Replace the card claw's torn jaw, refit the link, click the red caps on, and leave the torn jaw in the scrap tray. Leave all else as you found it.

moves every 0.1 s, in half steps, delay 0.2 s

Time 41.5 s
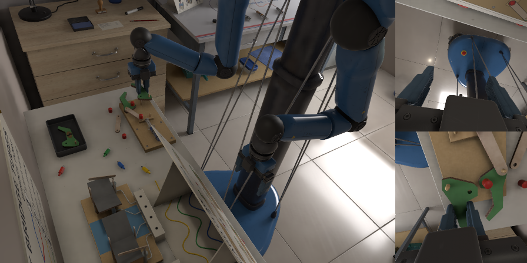C546 R465700490500600500412500452021e542662493 L563699389500600500442500582094e634652422

hold
hold
R499506502
R498510506500498500500
R499512504
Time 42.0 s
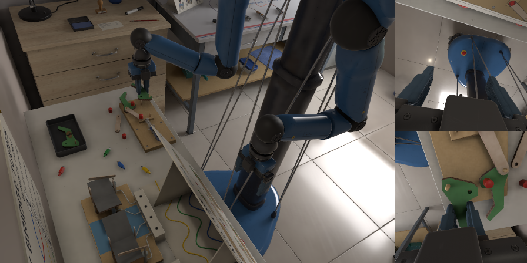C546 R465701491500600500412500452021e542662493 L563699389500600500442500582094e634652422

R500512500
R500514500
R500512500
R500506500
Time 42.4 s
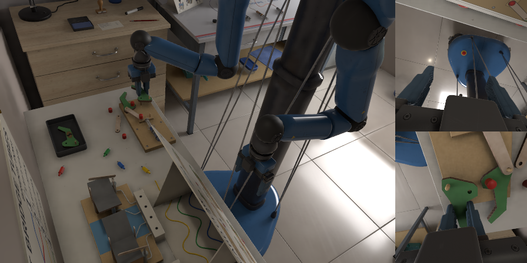C546 R465704491500600500413500451021e543662493 L562699389500600500442500582094e634652422

R500502500
hold
hold
R500506500
R500510500
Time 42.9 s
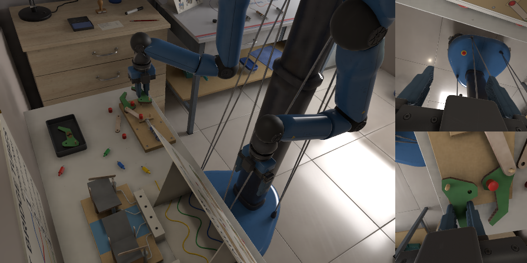C546 R465705491500600500413500452021e543662493 L562699389500600500442500582094e634652422

R500512500
R502514501
R500514500
R500512500500500500511
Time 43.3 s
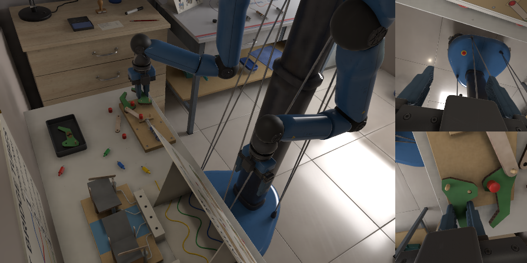C546 R465707491500600500413500452021e544662493 L563699389500600500442500582094e634652422

hold
hold
hold
hold
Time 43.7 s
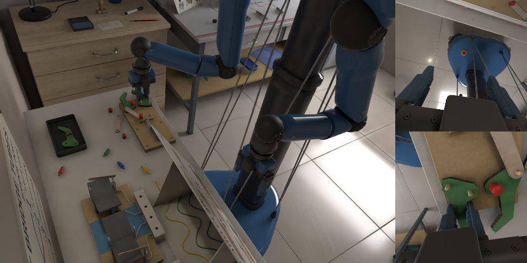C546 R465709491500600500413500452029e544662493 L563699389500600500442500582094e634652422

hold
R500494500
R500488500
R500482500
R500476500
